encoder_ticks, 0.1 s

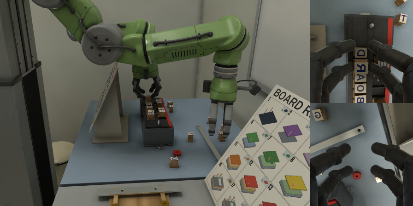R joints 8 5 24 73 135 127 -123, 510 -258 115, 0 0 -100, -34 -94 0, 27, tips 18 -21 146, 18 21 147, -18 21 147, -18 -21 146. L joints -45 -27 47 77 31 -137 -88, 338 61 114, 11 36 -93, 99 -2 11, 15, tips 19 16 146, 18 -16 146, -18 -16 147, -18 16 147. Torso joints 833. Base. Camera 259 -884 434, 11 93 -36, 99 -11 2
2140,2102,2323,2873,3586,3489,650,27,18,-21,146,18,21,147,-18,21,147,-18,-21,146,1538,1742,2581,2929,2402,492,1049,15,19,16,146,18,-16,146,-18,-16,147,-18,16,147,833,0,0,2048

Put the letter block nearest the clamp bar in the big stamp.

2140,2102,2323,2874,3586,3489,650,27,18,-22,146,18,22,147,-18,21,146,-18,-21,146,1536,1749,2563,2927,2382,521,1036,16,19,16,146,18,-16,147,-18,-11,145,-18,10,145,833,0,0,2048
